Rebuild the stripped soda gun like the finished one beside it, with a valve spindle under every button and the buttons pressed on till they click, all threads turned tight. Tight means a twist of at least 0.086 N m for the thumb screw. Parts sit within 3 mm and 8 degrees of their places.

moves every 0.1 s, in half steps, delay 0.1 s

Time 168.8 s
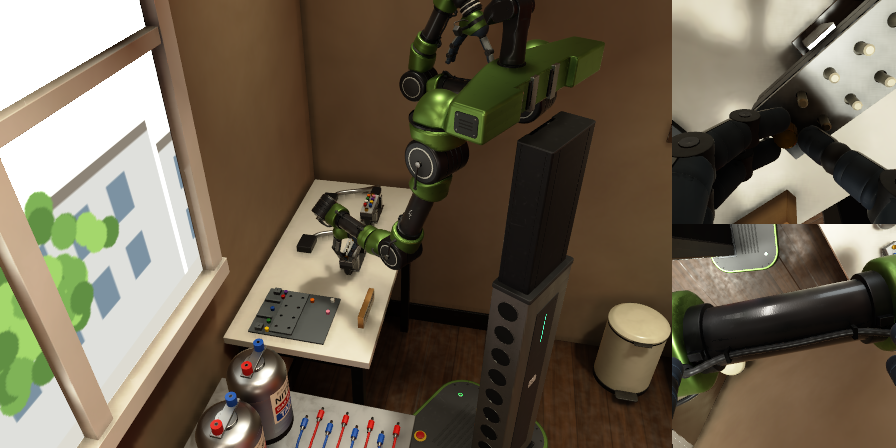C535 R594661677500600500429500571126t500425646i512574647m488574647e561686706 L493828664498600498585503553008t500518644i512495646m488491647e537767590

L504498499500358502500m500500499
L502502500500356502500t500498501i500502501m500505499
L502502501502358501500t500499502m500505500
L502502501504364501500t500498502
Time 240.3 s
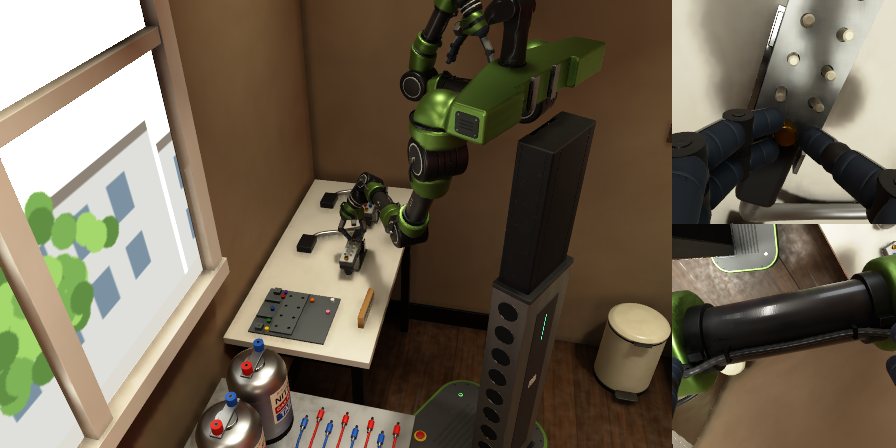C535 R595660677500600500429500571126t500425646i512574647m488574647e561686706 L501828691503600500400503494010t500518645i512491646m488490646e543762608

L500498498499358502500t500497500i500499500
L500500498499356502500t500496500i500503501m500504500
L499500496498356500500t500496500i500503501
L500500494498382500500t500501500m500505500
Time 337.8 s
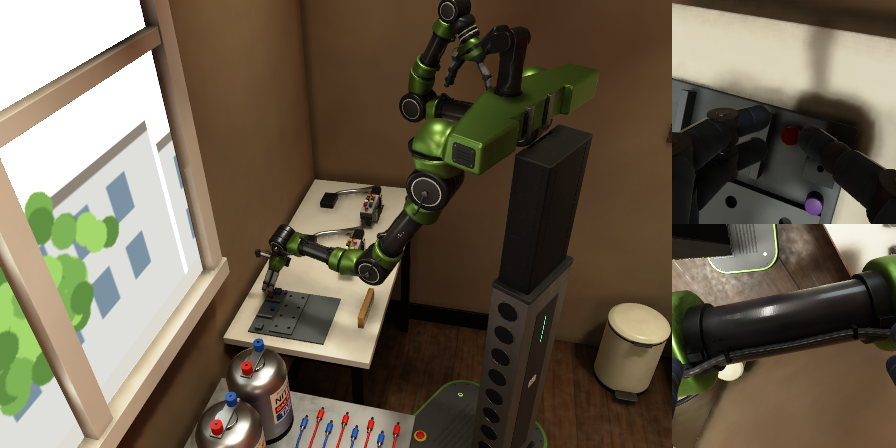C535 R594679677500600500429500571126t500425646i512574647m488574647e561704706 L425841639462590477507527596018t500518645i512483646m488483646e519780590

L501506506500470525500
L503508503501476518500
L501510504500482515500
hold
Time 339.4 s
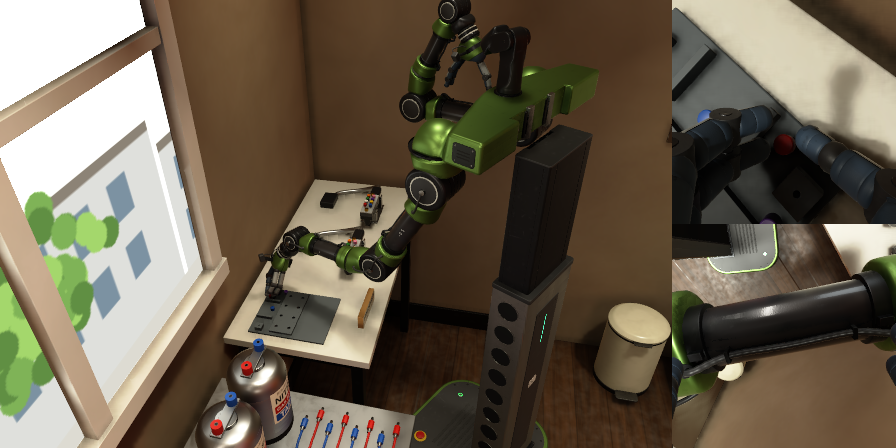C535 R594679677500600500429500571126t500425646i512574647m488574647e561704706 L424845639462582458459525588014t500515645i512485646m488485646e521780594

L503514495t500502501i500499501m500499501
hold
Lt500506502
Lt500498501i500504500m500504500
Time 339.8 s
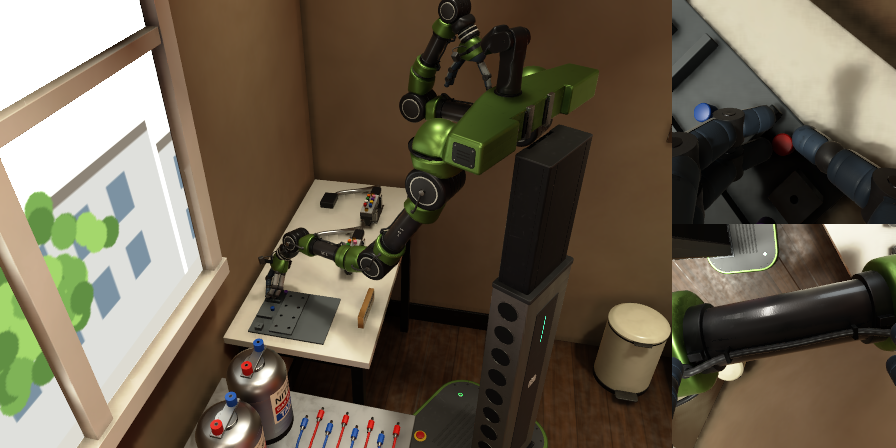C535 R594679677500600500429500571126t500425646i512574647m488574647e561704706 L425847639464582457455525586012t500514645i512485647m488485647e520779596

Lt500497501i500506500m500505500
Lt500496501m500506500
Lt500500499i500506500m500501500
Lt500501499i500506499
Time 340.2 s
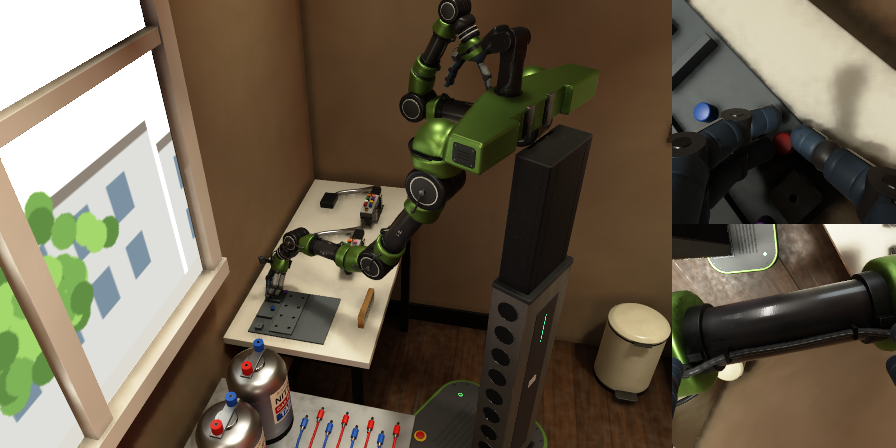C535 R595679677500600500429500571126t500425646i512574647m488574647e561704706 L425847639463582457455525586007t500513646i512490647m488488648e520779596

Lt500496499i500501499m500504498
Lt500493498i500502498m500507497
Lt500491497i500502498m500508497
L502496500
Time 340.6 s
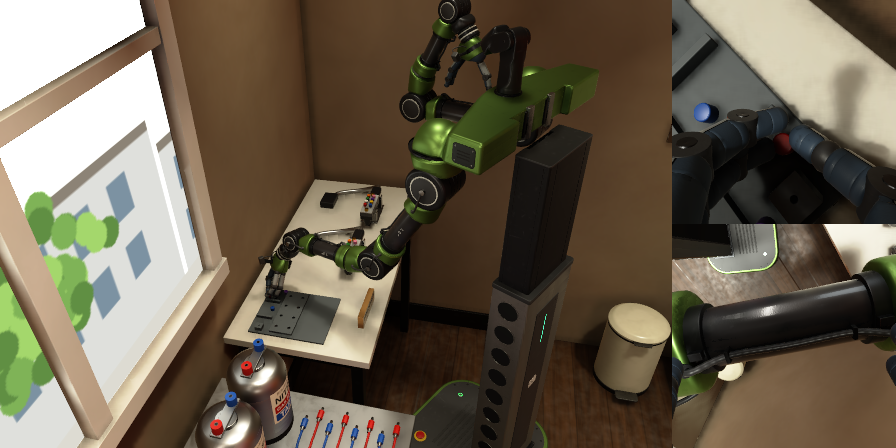C535 R594679677500600500429500571126t500425646i512574647m488574647e561704706 L425847639463582457455525586004t500512645i512494645m488488647e520779596

L502482500t500493498
L507464502t500495499
L528446512500502500500t500498500i500498501m500506498
L551438522500504500500
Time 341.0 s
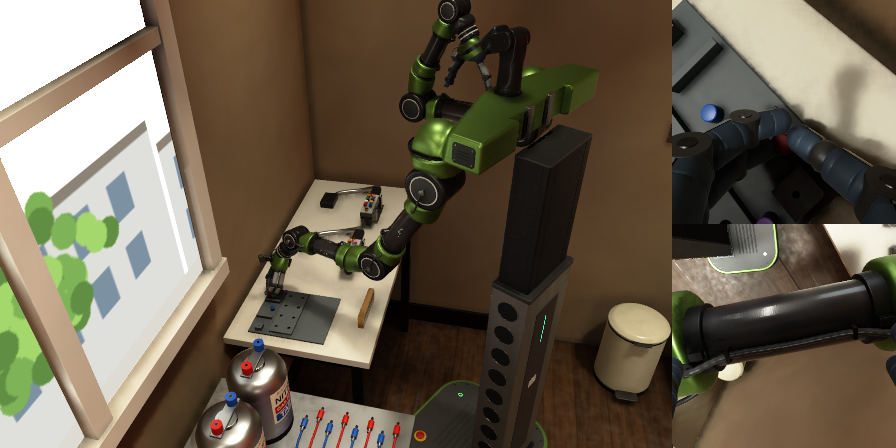C535 R594679677500600500429500571126t500425646i512574647m488574647e561704706 L425845639464582457455525586002t500511645i512496644m488487647e521779595

L579432534500506500500
L598428543500506500500
L611428548500506500500
L616432551500506500500t500496498i500501500m500507498
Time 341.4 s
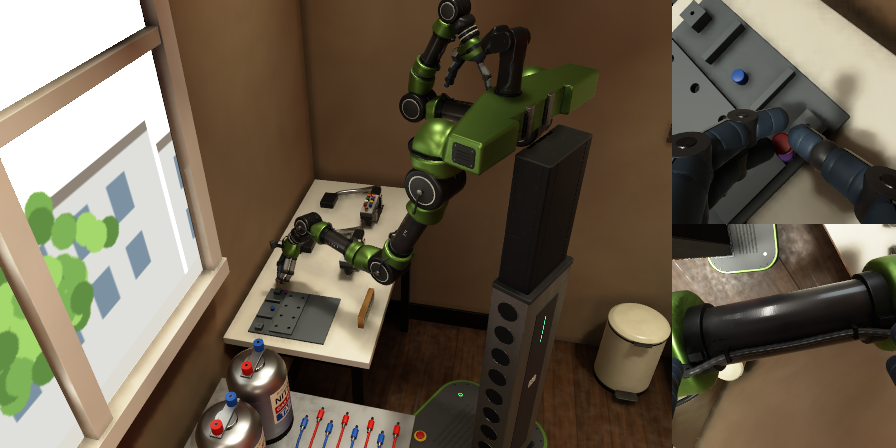C535 R594679677500600500429500571126t500425646i512574647m488574647e561704706 L437833645462583458458525587004t500511646i512494645m488488647e528783593

L621440554500506500500t500495498
L623450555500506500500t500494498m500508497
L628464556500506500500t500494498i500502500m500509497
L630474558498506500500
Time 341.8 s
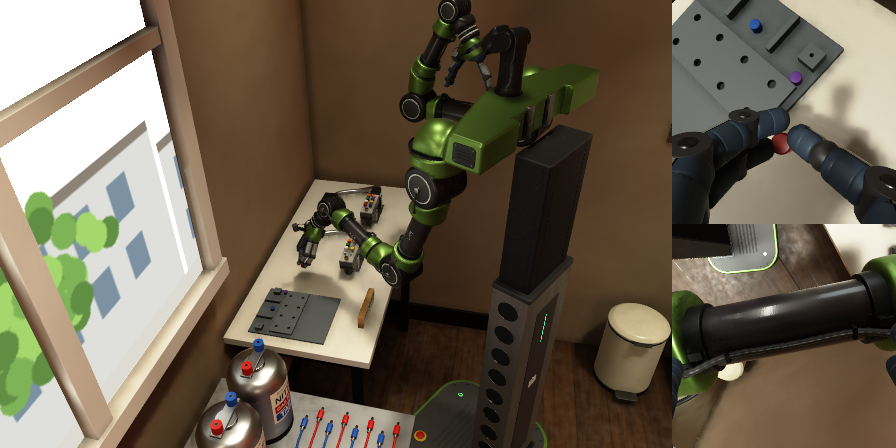C535 R594679677500600500429500571126t500425646i512574647m488574647e561704706 L457824654460583460461525589002t500511645i512495645m488487648e537785592

L633486559498508499500i500501499
L631492560500508498500t500495498m500510496
L621498554500506500500t500497499i500498500m500508497
L607500547500506500500t500498499i500497501m500507497
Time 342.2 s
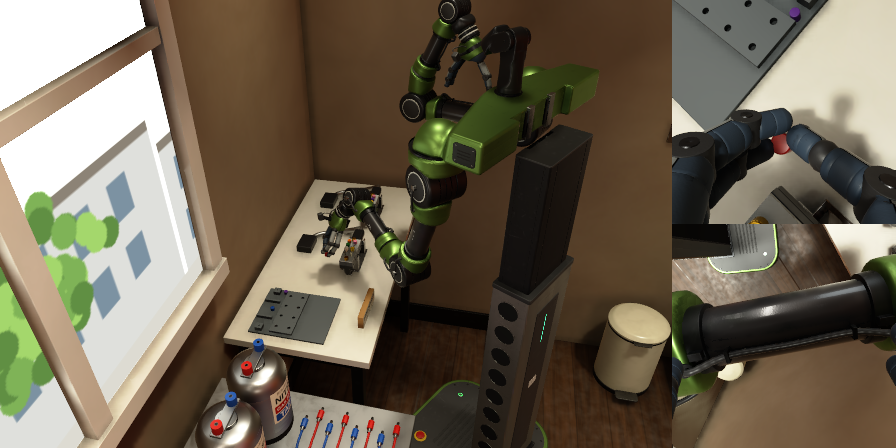C535 R595679677500600500429500571126t500425646i512574647m488574647e561704706 L476821663459582461465525590002t500510645i512496645m488487648e543786593

L581508533
L553516522
L528516512m500506498
hold
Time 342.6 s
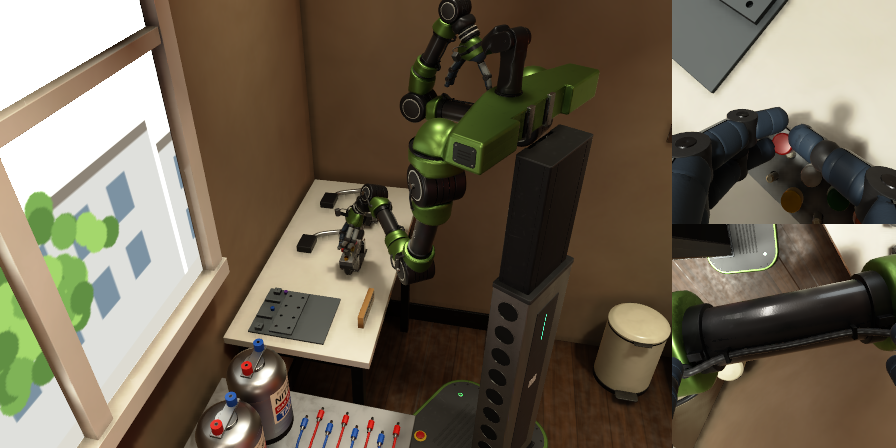C535 R595679677500600500429500571126t500425646i512574647m488574647e561704706 L491823671457582462467525591004t500512646i512494645m488488647e547786594

hold
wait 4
L501500496
hold
hold
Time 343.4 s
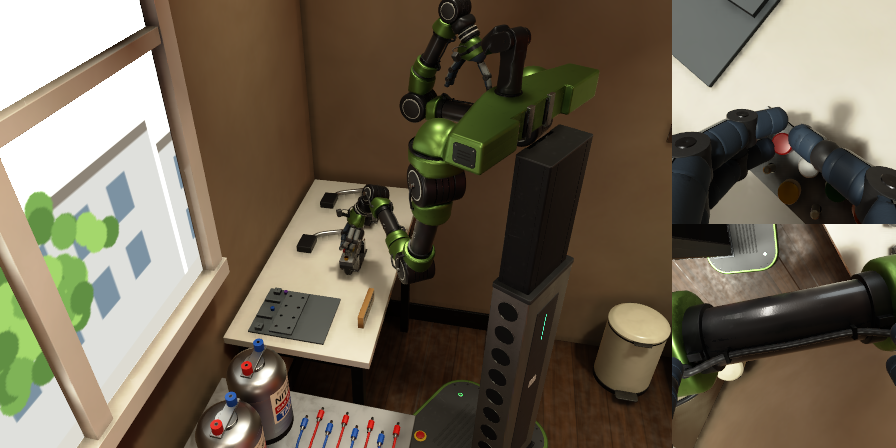C535 R595679677500600500429500571126t500425646i512574647m488574647e561704706 L492824671458582462467525591004t500512646i512494645m488488647e547786594

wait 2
L502500500
L502504500
L502506500
L501508498
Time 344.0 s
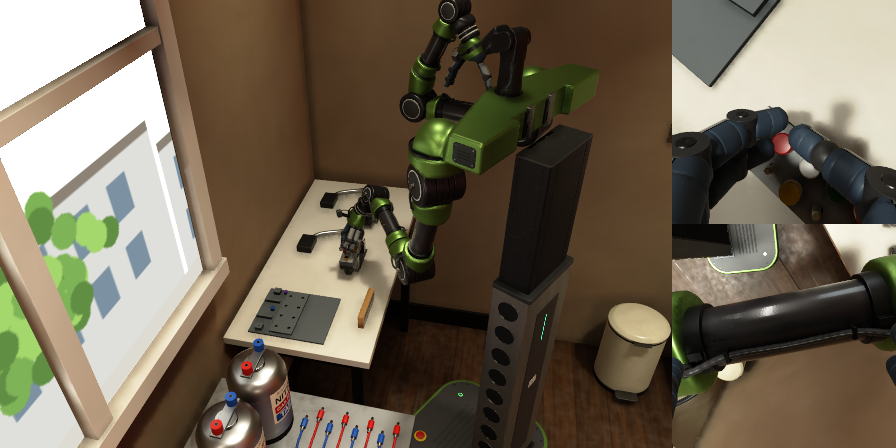C535 R595679677500600500429500571126t500425646i512574647m488574647e561704706 L492824671458582462467525591004t500512646i512494645m488488647e547786594

L501508498
hold
hold
hold
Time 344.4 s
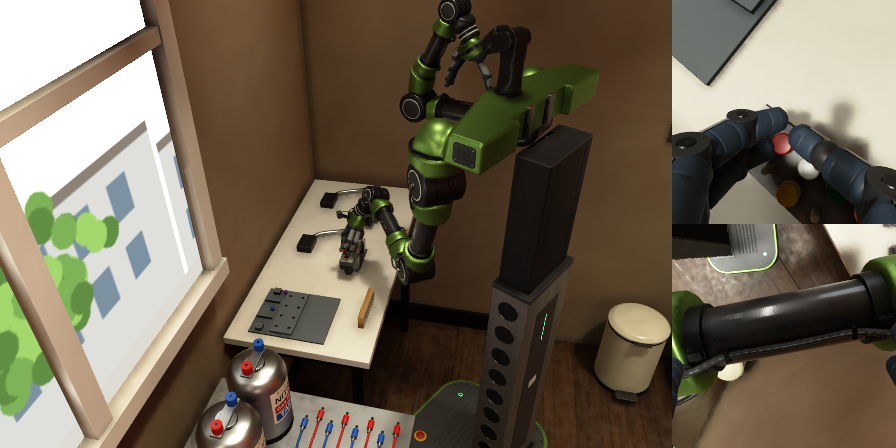C535 R595679677500600500429500571126t500425646i512574647m488574647e561704706 L492826671458582462467525591004t500512646i512494645m488488647e547786594

Lt500498499m500505498
Lt500499500m500502500
Lt500501500i500499500m500499500
Lt500502500i500497500m500498500
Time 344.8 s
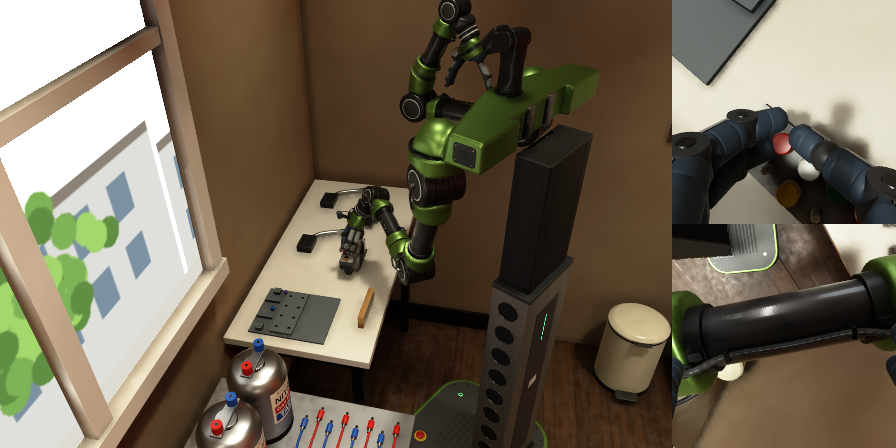C535 R595679677500600500429500571126t500425646i512574647m488574647e561704706 L492826671458582462467525591004t500512646i512494645m488488647e547786594

Lt500504500i500496500m500497500
Lt500504500i500496500m500496500
Li500495501m500497500
Lt500501500i500496501m500499499
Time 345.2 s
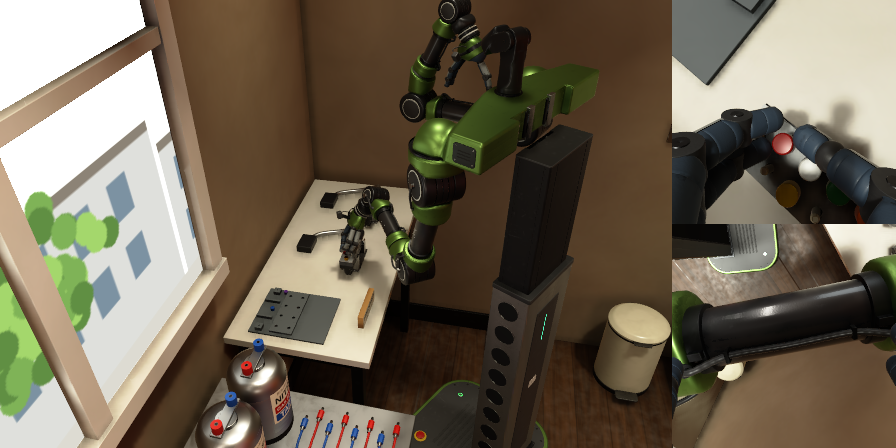C535 R595679677500600500429500571126t500425646i512574647m488574647e561704707 L492826671458582462467525591011t500515646i512490645m488485648e547786594

L500496498i500496501m500501499
L497486495502500500500
L487474491503502495500
L466476480505504488500
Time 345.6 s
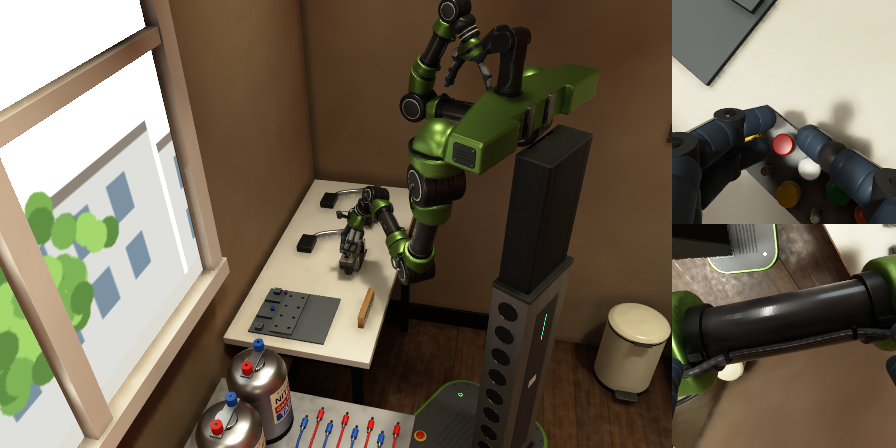C535 R595679677500600500429500571126t500425646i512574647m488574647e561704706 L492825671458582462467525591014t500517646i512486646m488484647e547786594

L442482467509506479500i500499500
L416492453512506468500
L395496444517508461500
L383502439518508456500
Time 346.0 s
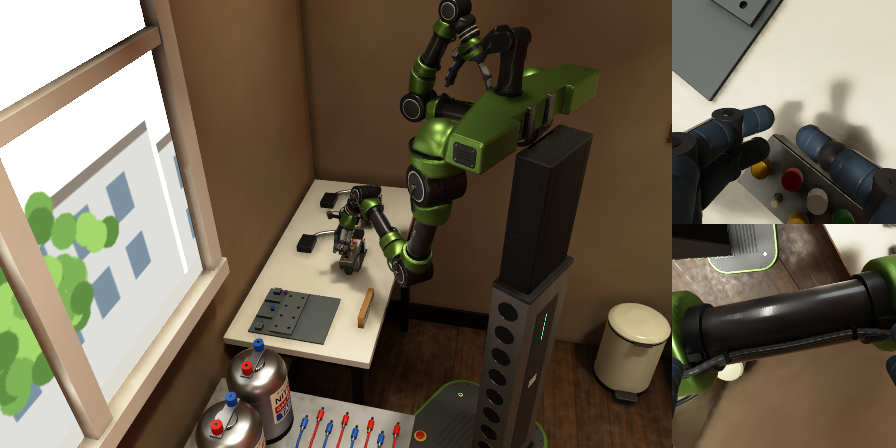C535 R595679677500600500429500571126t500425646i512574647m488574647e561704707 L486822668463586466471525593015t500517646i512485646m488484647e544787592

L380510436517510454500
L380522436517510452500
L383534439515510453500
L388548442513510453500
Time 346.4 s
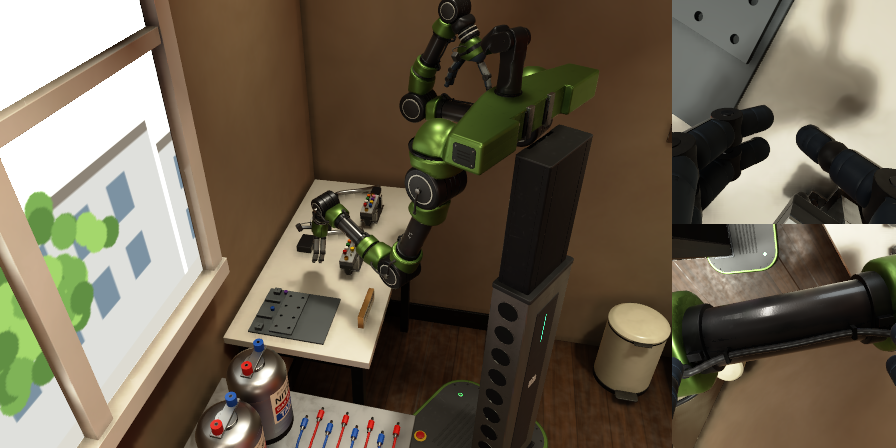C535 R594679677500600500429500571126t500425646i512574647m488574647e561704707 L468824658485596475482522596015t500517646i512485646m488484647e533785591

L395558444511510454500
L402560449511510456500
L412560454508508459500
L435556465506506467500
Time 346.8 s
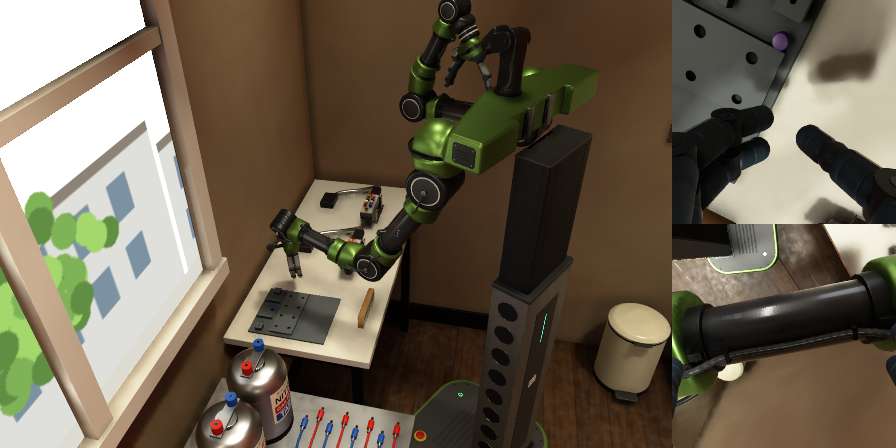C535 R594679677500600500429500571126t500425646i512574647m488574647e561704707 L448834648514598483494518598015t500517646i512485646m488484647e515777594

L461550475504504476500
L484536486502504485500
L496518493502502493500
hold
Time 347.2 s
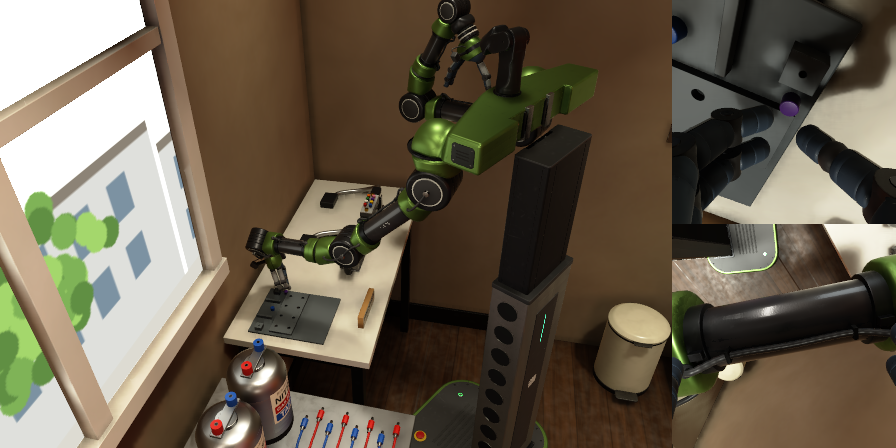C535 R594679677500600500429500571126t500425646i512574647m488574647e561704706 L439843643529595485500515599015t500517646i512485646m488484647e498765596

hold
hold
hold
hold
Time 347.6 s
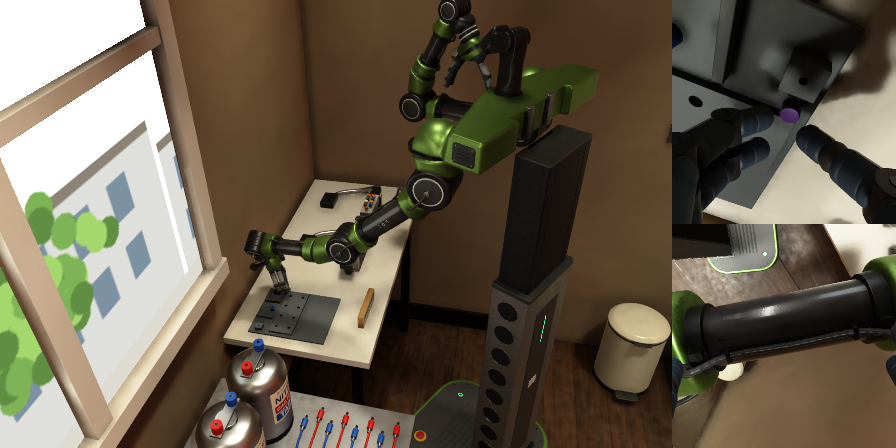C535 R594679677500600500429500571126t500425646i512574647m488574647e561704706 L439843643530594486501515599015t500517646i512485646m488484647e497764597

L504498499
L506498500
hold
hold
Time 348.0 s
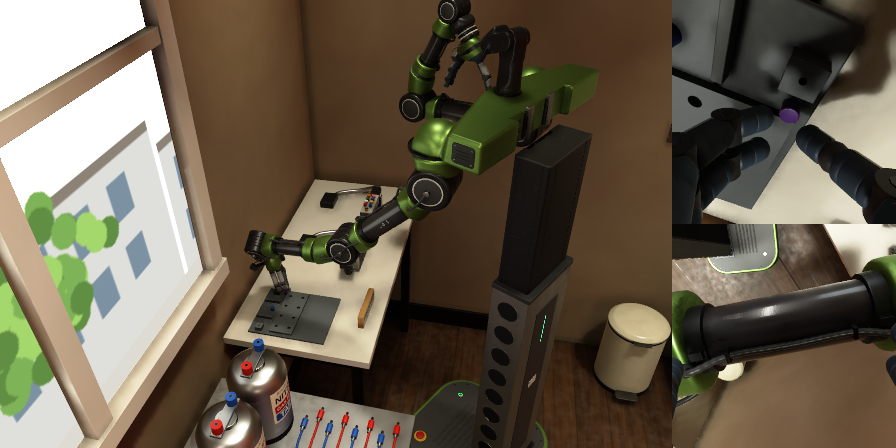C535 R594679677500600500429500571126t500425646i512574647m488574647e561704706 L439844643530594486501515599015t500517646i512485646m488484647e497764597

hold
L504504499
L504514499
L504520499
L504520499
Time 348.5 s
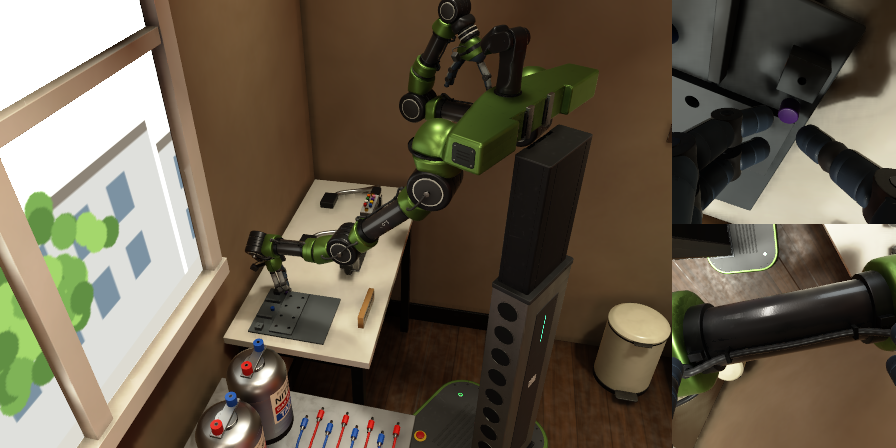C535 R594679677500600500429500571126t500425646i512574647m488574647e561704706 L439845643530594486501515599015t500517646i512485646m488484647e497764597

hold
L502504500
hold
Lt500496500i500504500m500505500
